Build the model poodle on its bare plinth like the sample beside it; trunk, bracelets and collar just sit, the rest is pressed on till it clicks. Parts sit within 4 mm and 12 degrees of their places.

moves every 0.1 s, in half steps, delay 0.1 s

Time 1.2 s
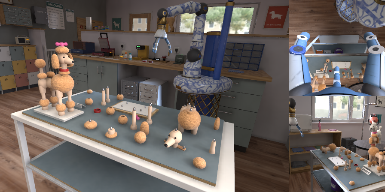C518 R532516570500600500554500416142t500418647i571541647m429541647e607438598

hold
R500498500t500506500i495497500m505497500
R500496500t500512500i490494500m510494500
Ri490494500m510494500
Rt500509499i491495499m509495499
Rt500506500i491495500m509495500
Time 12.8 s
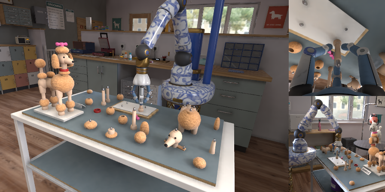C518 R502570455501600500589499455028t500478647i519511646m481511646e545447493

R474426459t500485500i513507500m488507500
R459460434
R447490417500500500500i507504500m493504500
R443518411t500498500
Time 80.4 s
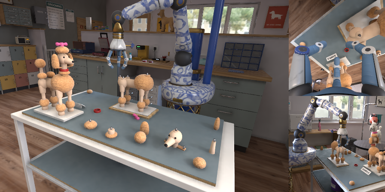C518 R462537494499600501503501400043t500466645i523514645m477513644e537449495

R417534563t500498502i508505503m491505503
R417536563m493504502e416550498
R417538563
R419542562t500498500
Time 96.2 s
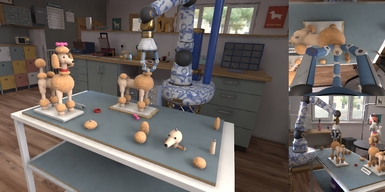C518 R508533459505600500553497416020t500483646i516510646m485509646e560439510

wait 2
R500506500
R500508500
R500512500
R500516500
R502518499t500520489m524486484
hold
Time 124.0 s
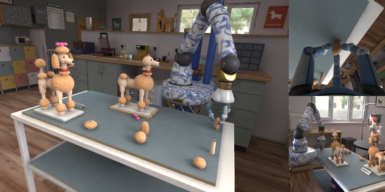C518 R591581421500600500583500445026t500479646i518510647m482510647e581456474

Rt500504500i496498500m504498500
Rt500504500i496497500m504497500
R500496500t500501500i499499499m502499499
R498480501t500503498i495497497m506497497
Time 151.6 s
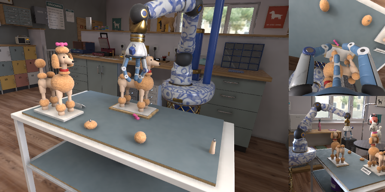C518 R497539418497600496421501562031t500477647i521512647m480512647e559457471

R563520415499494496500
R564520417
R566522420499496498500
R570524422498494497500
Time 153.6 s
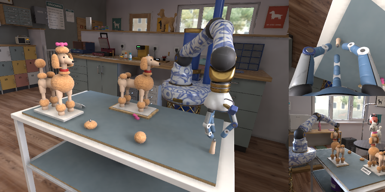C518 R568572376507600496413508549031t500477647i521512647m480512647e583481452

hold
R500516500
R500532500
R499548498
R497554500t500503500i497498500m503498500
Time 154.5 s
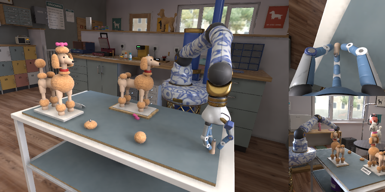C518 R568585376507600496413508549022t500481647i517510647m484509647e583487449

Rt500505500i495497500m505497500
Rt500505500i495497500m505497500
Rt500503500i494497500m503498500
Rt500506497i491495495m508495495
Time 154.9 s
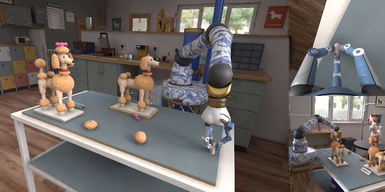C518 R568585376507600496413508549013t500486647i513507648m488507648e583487449

R500496500t500512493i484491489m516491489
R499480498t500517489i478487483m523487483
R492458499t500517490i479488485m522488485
R468436503t500516491i480488486m521489486
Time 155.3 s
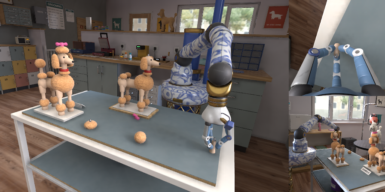C518 R568582375507600496413508549009t500487646i511506646m489506646e583485450

R444422507
R428426523e474458518
R420434539e473454524
R419442549e471452528
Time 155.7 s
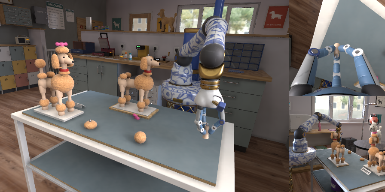C518 R556567379508600496413509549009t500487646i511506646m489506646e577476454

R417448556e470452531
R419454559e471454532
R420458563e471458532
R419460566e470462533
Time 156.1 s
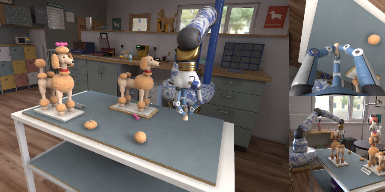C518 R538557390508600495413509549009t500487646i511506646m489506646e571466461

R419462569e470464533
R420464570e470466533
R421466572e470470533
R424468573e471474532
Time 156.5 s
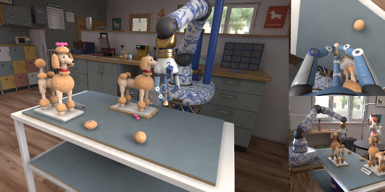C518 R521549405508600495413509548009t500487646i511506646m489506646e564458469

R425468574e471476532
R423470575e470478531
R425470577500500500500e469482529
R426472579
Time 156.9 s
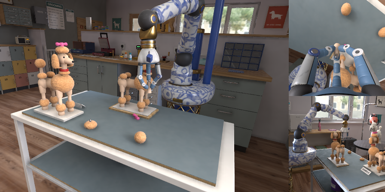C518 R505542421508600496413509549009t500487646i511506646m489506646e558454476

R427474580
R428476582
R431476582
R432476584
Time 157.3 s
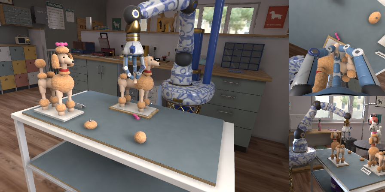C518 R490537438508600495413509548009t500487646i511506646m489506646e551451482

R433478586
R436482591i481487486m522489486
R442484592
R451486598
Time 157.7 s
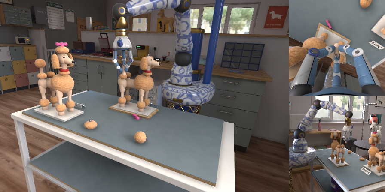C518 R476532457508600495413509548009t500487646i511506646m489506646e545450487

R461490598
R483498585
R505504563
R510504532
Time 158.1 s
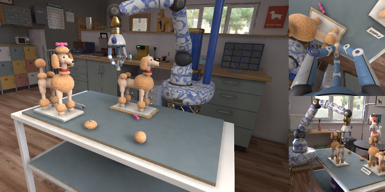C518 R470531475508600495413509549009t500487646i511506646m489506646e543447494

R505502511
hold
hold
hold
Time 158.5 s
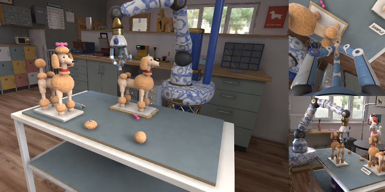C518 R471531478508600496413509548009t500487646i511506646m489506646e543447494

R500516500503500505500e506502488
R501530502507500507500
R501534502
R500530503501500502500
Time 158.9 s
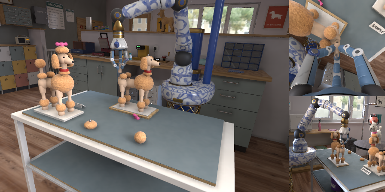C518 R471536478505600499413505549009t500487646i511506646m489506646e544447492

R500528503
R501526502
R502516499
R500506500
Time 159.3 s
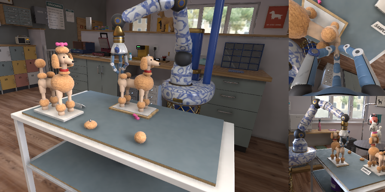C518 R471541479505600499413505549009t500487646i511506646m489506646e543448491

hold
hold
R500508500
R502512499
R503516498
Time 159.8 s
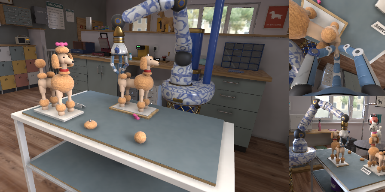C518 R471541479504600498413504549009t500488646i511506646m489506646e543448491

R505520497
hold
Ri479488486m520487486
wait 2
R502508499t500507496i489493494m511493494
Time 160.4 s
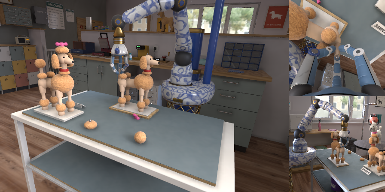C518 R471542479504600498413504549009t500489645i511507646m490507646e543448491

R500500500t500499500i500499500m501500500
R500500500i501500500m500501500
Rt500499500i501501500m499501500
Rt500499500i501502500m499501500
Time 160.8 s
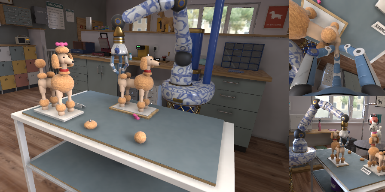C518 R471542478504600499413504549013t500486646i513507646m488508646e543448491

R498502501t500498500i502502500m498501500
Rt500494500i505503500m494503500
Rt500493500
hold
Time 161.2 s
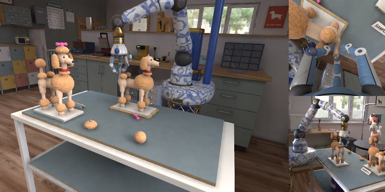C518 R471542479504600499413505549023t500480646i517510646m484510646e543448491

R500496500t500498501
R500478500
R502456496t500497501i504502501m496502501
R508440477t500491500i509505500m491505500
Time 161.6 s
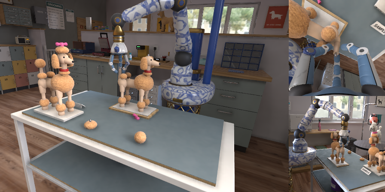C518 R471537478504600498413505549028t500478647i519511646m482511646e544447492

R516438453t500486500i513508500m486507500
R527462423501500502500t500488500i511507500m488506500
R535498403
R538522393t500497500
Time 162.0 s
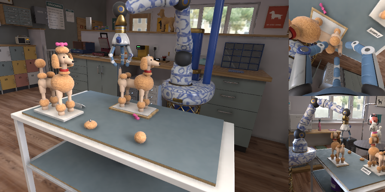C518 R476530464503600499413503549056t500464647i531518647m469518647e549447490

R536530394
R536534397498500501500i501500500
R537540396
R536544397500500503500
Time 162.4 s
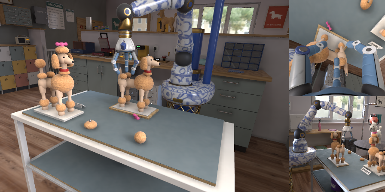C518 R484537441503600499413503549059t500463647i532519647m468518647e550452480

R534546398
R535548400e509544440
R533550404
R533552404498500501500
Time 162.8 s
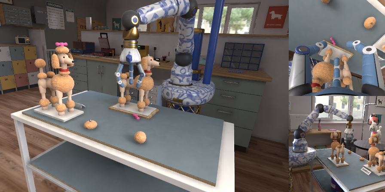C518 R491547420502600500413502549059t500463647i532519647m468518647e552461468

R531556405
R531560405500500503500
R531564408
R530572413
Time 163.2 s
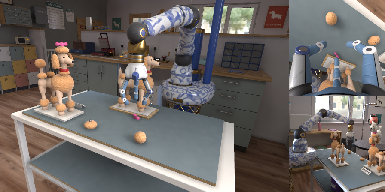C518 R498560400501600501413500549059t500463647i532519647m468518647e552474456

R525576424
R515570445498500501500
R509558467
R502532486
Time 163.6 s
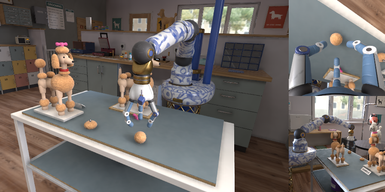C518 R502575388501600501413500549059t500463647i532519647m468518647e550488449

R500510497
R498500501498500501500
hold
R500500500
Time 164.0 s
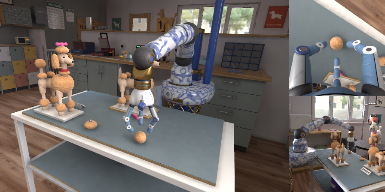C518 R502576388500600500413500549059t500463647i532519647m468518647e550488449

hold
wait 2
R500514500
R502530499
R502540499
